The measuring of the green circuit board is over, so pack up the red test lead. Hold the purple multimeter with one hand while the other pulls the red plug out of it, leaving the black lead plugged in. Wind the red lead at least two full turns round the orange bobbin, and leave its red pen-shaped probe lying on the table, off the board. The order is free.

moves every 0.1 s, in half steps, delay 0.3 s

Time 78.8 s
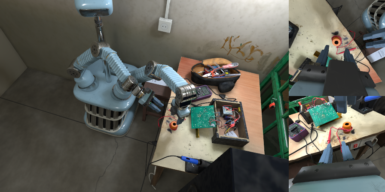C555 R534737390578547460454500411032e439703477 L551723366500600500462500592051e523699432

done
